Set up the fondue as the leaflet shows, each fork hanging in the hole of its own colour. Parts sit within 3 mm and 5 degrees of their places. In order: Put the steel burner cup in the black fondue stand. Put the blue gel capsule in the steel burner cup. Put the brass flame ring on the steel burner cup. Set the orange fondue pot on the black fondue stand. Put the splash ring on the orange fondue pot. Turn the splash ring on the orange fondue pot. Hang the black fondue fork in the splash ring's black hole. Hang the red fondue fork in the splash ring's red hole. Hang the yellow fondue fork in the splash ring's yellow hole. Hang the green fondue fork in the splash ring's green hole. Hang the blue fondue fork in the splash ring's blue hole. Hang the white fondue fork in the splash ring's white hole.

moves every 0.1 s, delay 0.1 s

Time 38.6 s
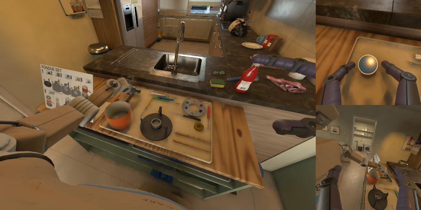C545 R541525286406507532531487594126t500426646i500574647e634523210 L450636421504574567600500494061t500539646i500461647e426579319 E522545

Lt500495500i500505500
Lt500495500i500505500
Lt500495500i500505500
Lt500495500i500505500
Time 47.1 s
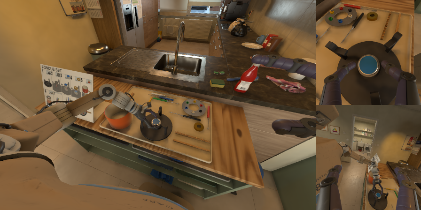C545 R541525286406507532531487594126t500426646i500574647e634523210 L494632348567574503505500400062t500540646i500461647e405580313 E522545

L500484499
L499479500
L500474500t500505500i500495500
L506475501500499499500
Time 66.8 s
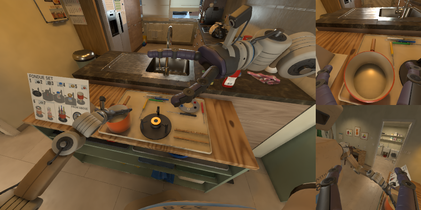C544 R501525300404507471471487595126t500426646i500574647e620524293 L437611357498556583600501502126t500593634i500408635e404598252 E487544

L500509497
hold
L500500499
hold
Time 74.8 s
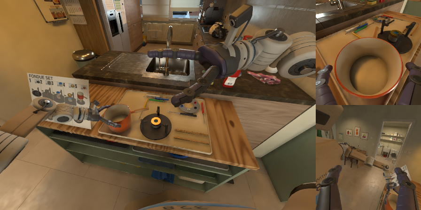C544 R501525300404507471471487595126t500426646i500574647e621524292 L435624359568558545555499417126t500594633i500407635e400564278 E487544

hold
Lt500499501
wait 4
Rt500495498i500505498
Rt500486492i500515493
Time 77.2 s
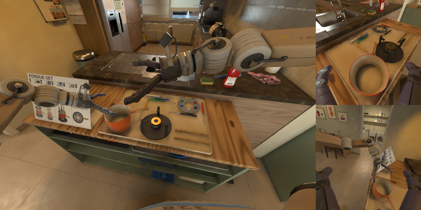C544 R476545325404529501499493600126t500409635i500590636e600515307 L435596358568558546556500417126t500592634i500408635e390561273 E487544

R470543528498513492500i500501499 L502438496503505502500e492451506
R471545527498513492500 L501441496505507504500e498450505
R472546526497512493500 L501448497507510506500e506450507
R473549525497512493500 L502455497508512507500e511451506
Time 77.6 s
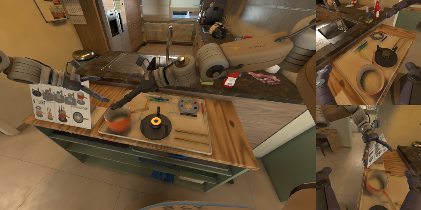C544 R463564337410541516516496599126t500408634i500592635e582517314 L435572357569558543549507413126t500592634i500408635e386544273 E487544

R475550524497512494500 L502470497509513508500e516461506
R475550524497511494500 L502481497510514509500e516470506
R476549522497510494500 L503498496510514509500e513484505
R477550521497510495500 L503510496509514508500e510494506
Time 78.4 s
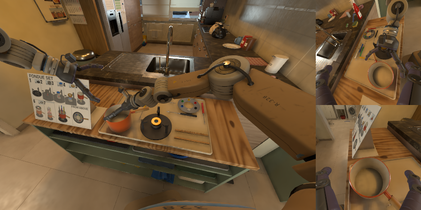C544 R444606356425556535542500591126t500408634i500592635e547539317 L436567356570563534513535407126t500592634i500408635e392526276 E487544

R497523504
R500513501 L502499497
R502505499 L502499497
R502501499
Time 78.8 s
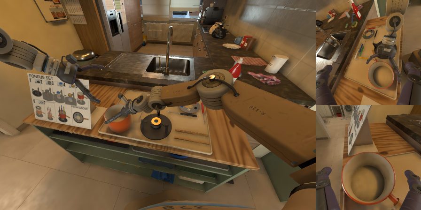C544 R442615359426557537544500590126t500408634i500592635e541547315 L436567356570563534513535407126t500592634i500408635e392527276 E487544

hold
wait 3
L503499497
R502497498 L504499496
R503496498 L504499496
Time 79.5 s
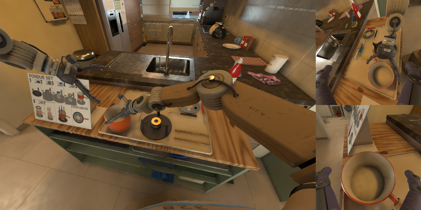C544 R442615359426557537545500590126t500408634i500592635e541548315 L436567356570563534513535407126t500592634i500408635e392527276 E487544

hold
hold
hold
R502503499499500499500
R502509499
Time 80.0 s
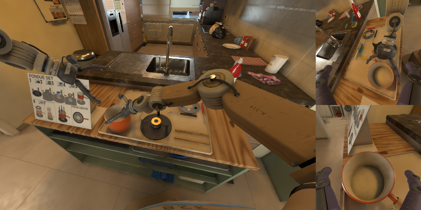C544 R443615358427557537545500589126t500408634i500592635e541547315 L436567356570563534513535407126t500592634i500408635e391527276 E487544

R502515499
R503518500
R502515499
R501509498
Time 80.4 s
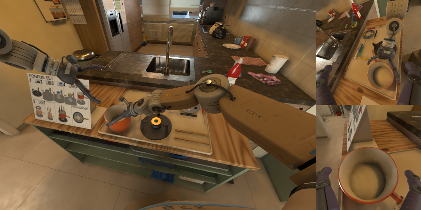C544 R443621359427558536545500589126t500408634i500592635e540551314 L436567356570563534513535407126t500592634i500408635e391527276 E487544

R501503498
hold
R502499499
Rt500506505i500495504
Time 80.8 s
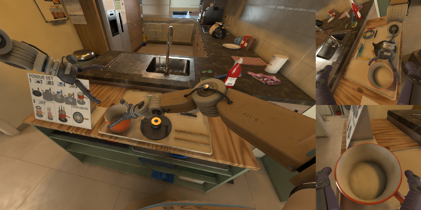C544 R443624359427558536545500590126t500408634i500592635e539554313 L437567356570563534513535407126t500592634i500408635e391527276 E487544

hold
R502498499t500507505i500495504
Rt500507505i500495504
Rt500507504i500494504
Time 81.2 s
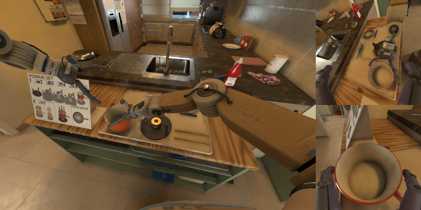C544 R443624359427558536545500590126t500414640i500587638e539554313 L436567356570563534513535407126t500592634i500408635e391527276 E487544

Rt500506503i500494504
Rt500500499i500494504
Ri500494503
Rt500503501i500492503 L503499498
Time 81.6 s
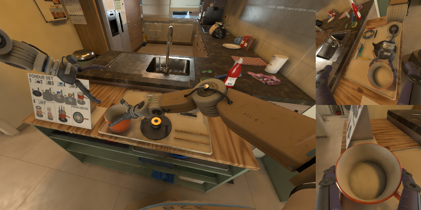C544 R443624359427558536545500589126t500418642i500582642e539554313 L436567356570563534513535407126t500592634i500408635e391527276 E487544

Rt500515506i500475507
Rt500527508i500459508
Rt500530509i500455508
Ri500455507
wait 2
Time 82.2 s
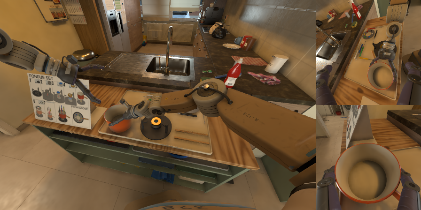C544 R443624359427558536545500590126t500421643i500577644e539554313 L437567356570563534513535407126t500592634i500408635e391527276 E487544

hold
hold
hold
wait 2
R502498499
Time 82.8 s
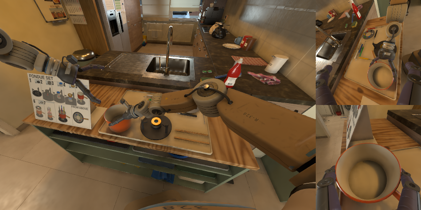C544 R443624359427558536545501590126t500421643i500578644e539554313 L437567356570563534513535407126t500592634i500408635e391527276 E487544

R502496499
R502494499
R501490499
R502484498501501500500
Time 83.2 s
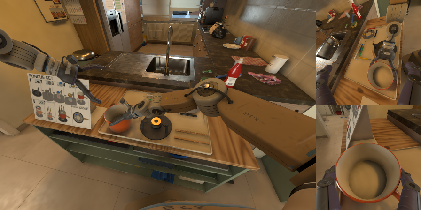C544 R443623359427558536544501590126t500421643i500577644e540553313 L437568356570563534513535407126t500592634i500408635e392527276 E487544

R504478498t500527507i500454507
R509472498501503501500
R513469497500505501500
R518465496500506500500
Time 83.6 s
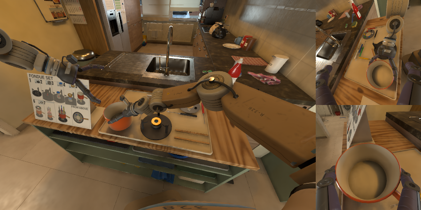C544 R445617358428558538547500588126t500421643i500577644e543548315 L437567356570563534513535407126t500592634i500408635e392527275 E487544

R522463496500508500500
R527462495501510500500
R531463494501511500500
R534465494500513500500
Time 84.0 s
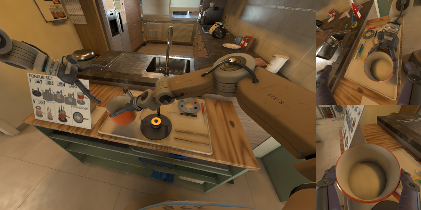C544 R453603357432558546557501582126t500421643i500577644e551536318 L437567356570563534513535407126t500592634i500408635e391527275 E487544

R536468494500514500500
R539472494500515500500
R541479494500515499500i500453507
R544486494501515499500
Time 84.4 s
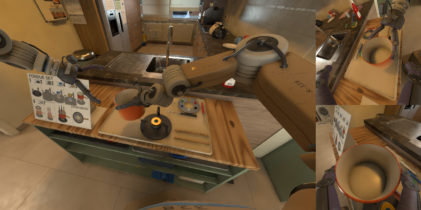C544 R468591355442557558571501570126t500421643i500577644e560526318 L437567356570563534513535407126t500592634i500408635e391527275 E487544

R545493493501513500500
R543501494500510500500
R540508494500508499500
R535514495
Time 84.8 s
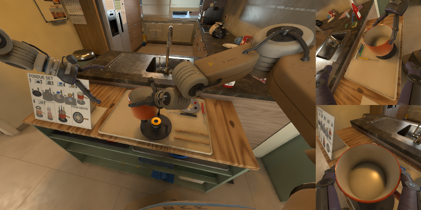C544 R486588353453557567582502557126t500421643i500577644e567522318 L437567356570563534513535407126t500592634i500408635e391527276 E487544

R528518496 L501499497
R519517497
R512513497501501499500
R506508497
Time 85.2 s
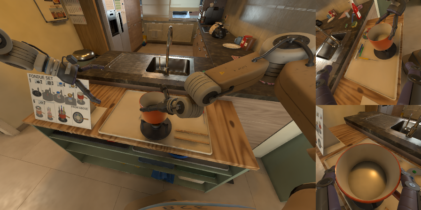C544 R497595352456557569585501553126t500421643i500577644e575527318 L436567356570563534513535407126t500592634i500408635e391527276 E487544

R502504498
hold
hold
R500497498500500500500
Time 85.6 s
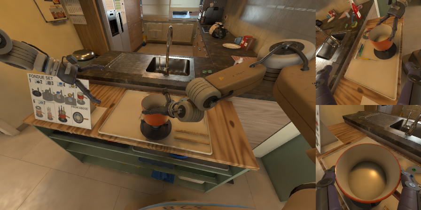C544 R498599351457557570585500553126t500421643i500577644e576529318 L437567356570563534513535407126t500592634i500408635e391527275 E487544

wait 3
Rt500526507i500452507
hold
R500497498
hold
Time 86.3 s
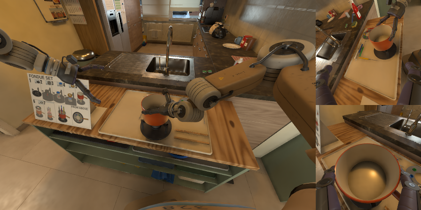C544 R498599351457557570585501553126t500420642i500576644e576530318 L437567356570563534513535407126t500592634i500408635e391527275 E487544

hold
R500496498
hold
R500497498
R501498497
R501499496
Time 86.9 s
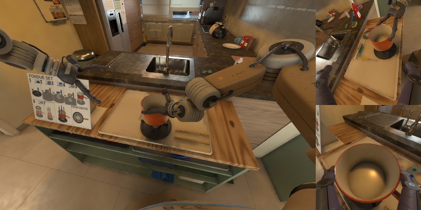C544 R498599351457557570585501553126t500420642i500576644e576530318 L437567356570563534513535407126t500592634i500408635e391527276 E487544

R501500496
R500502497
R500502498
R501502498
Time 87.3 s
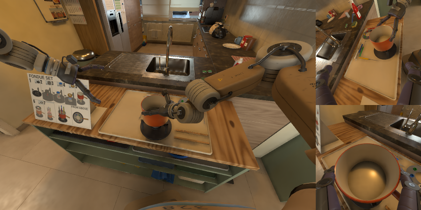C544 R498600351457557570585500553126t500420642i500576644e576530319 L437567356570563534513535407126t500592634i500408635e391527276 E487544

R501502498
R501502498
R501502498
R501503498
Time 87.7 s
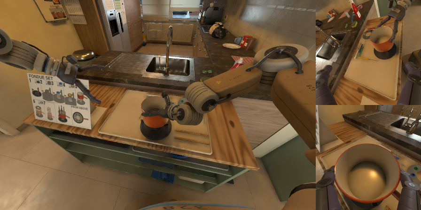C544 R498602351457557570585501552126t500420642i500576644e576532319 L437567356570563534513535407126t500592634i500408635e391527275 E487544

R500502497
R501501497
hold
hold
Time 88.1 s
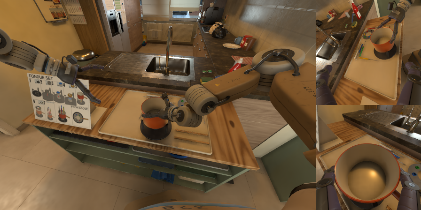C544 R498604350457557570585500553126t500420642i500576644e576534319 L437567356570563534513535407126t500592634i500408635e391527275 E487544

hold
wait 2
R500498499t500513505i500477506
Rt500501500i500500501
Rt500498499i500502500
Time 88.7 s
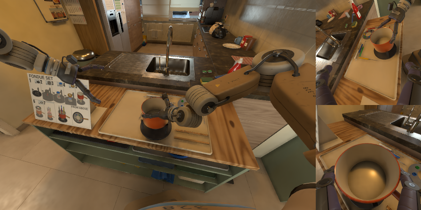C544 R498605351457557570585501552126t500419642i500577644e576534319 L437567356570563534513535407126t500592634i500408635e391527276 E487544

Rt500496498i500504499
Rt500493495i500508495
Rt500486489i500516488
Rt500491493i500512491
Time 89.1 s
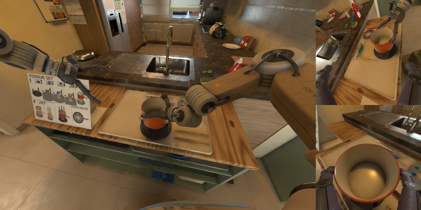C544 R498604351457557570585500553126t500413638i500583642e576534319 L437568356570563534513535407126t500592634i500408635e391527276 E487544

Rt500496497i500507494
hold
hold
Rt500501501
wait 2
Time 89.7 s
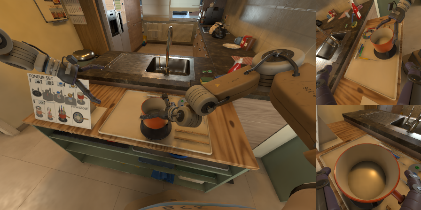C544 R498605351457557570585500553126t500407634i500591635e576534319 L437567356570563534513535407126t500592634i500408635e391527276 E487544

R500497498
R500494498i500501500
R500489499
R500484499
R497478502501499500500
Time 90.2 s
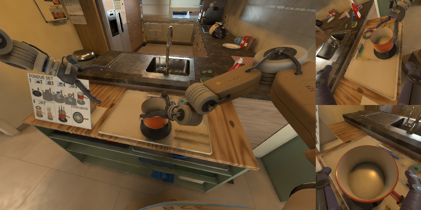C544 R498602351457557570585500553126t500407634i500593634e576533319 L437567356570563534513535407126t500592634i500408635e391527276 E487544

R493475506503499501500i500499500
R490475512505499502500
R488478515506498503500
R489483514505498503500
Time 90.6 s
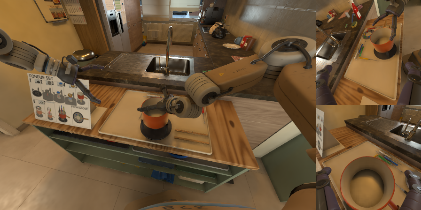C544 R495593355455553572584499554126t500407634i500591635e576528318 L437567356570563534513535407126t500592634i500408635e391527276 E487544

R492489510504499503500
R496493505
hold
hold
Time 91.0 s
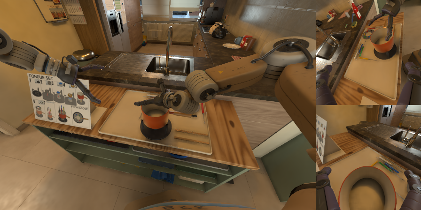C544 R492589359452548573583499555126t500407634i500591635e576528318 L437567356570563534513535407126t500592634i500408635e391527276 E487544

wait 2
Rt500501501i500500501
Rt500505504i500496504
Rt500511508i500489508
Rt500515510i500484510
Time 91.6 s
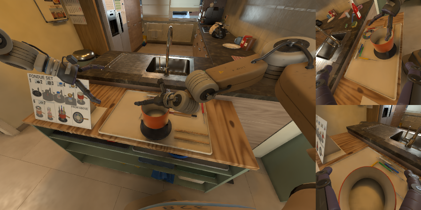C544 R492589359452548573583499555126t500410636i500590637e577528318 L437567356570563534513535407126t500592634i500408635e391527276 E487544

Rt500514508i500486509
hold
Rt500504502
hold
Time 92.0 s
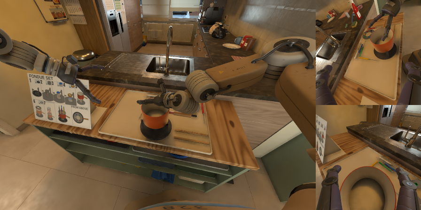C544 R492589359452548573583499555126t500425646i500576646e577528318 L437567356570563534513535407126t500592634i500408635e391527276 E487544

hold
R503497504499501500500t500512500i500487500
R508495512497503500500
R516496523495505501500
R523499532493507501500t500507499i500491499e513497497
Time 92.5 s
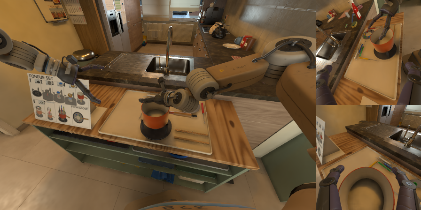C544 R493588362453550573584500554113t500435647i500565648e578528318 L437567356570563534513535407126t500592634i500408635e391527276 E487544

R530507537493508501500t500506500i500489500e515502497
R535515538494508501500t500506500i500489500
R538525536496507500500t500506500i500488500
R538530531498506500500t500507500i500489497
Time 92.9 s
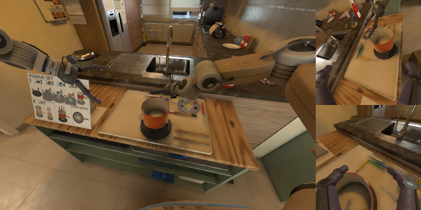C544 R505592377460556573590506544094t500443646i500553647e585528317 L437567356570563534513535407126t500592634i500408635e391527276 E487544

R539535526499505499500t500507500i500489493
R540538523500504498500t500508500i500489489
R539541520501504498500t500508498i500495493
R538541517502504498500t500508495i500497495
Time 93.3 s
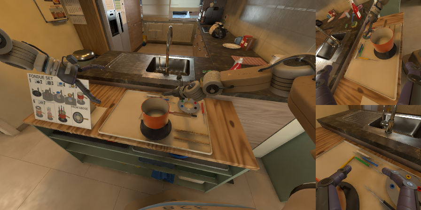C544 R521607389467559574593506537071t500451646i500539641e591537316 L436567356570563534513535407126t500592634i500408635e391527276 E487544

R537542514502503497500t500508492i500499498
R534541511502502497500
R527538507502502498500t500504494
R519532504502501498500t500503498i500498499
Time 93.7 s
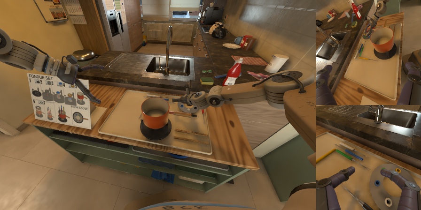C544 R537625396472558576594502533057t500461639i500535636e593548314 L436567356570563534513535407126t500592634i500408635e391527276 E487544

R510521502t500505501i500490497
R504511500t500500499i500501500
R500504498t500501500i500498500
Rt500498497i500505501
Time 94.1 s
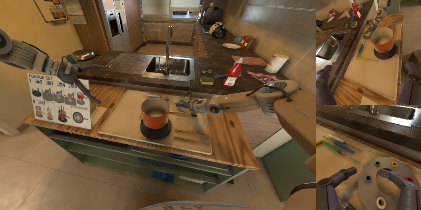C544 R542635398474558578595500532048t500466638i500530634e591555314 L436567356570563534513535407126t500592634i500408635e391527276 E487544

Rt500499498
R500498499
hold
hold
